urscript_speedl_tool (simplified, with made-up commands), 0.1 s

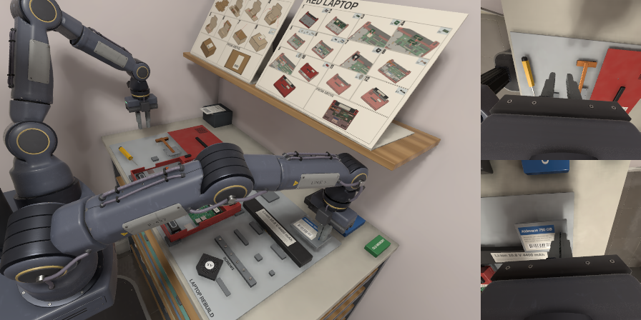R 284 560 495, 0 100 0, 62 0 -79, 1. L -345 516 975, 0 100 0, 81 0 59, 22. Base. Camera 620, 5 55 83, 100 -10 0

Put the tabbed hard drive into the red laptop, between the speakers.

right: speedl(in_tool([-0.167, -0.011, -0.079, 0.00, 0.00, 0.00]), a=5)
right: rq_move(255)
left: speedl(in_tool([0.000, 0.000, 0.000, 0.00, 0.00, 0.00]), a=5)
left: rq_move(205)
set_base([0.000, 0.000, 0.00])
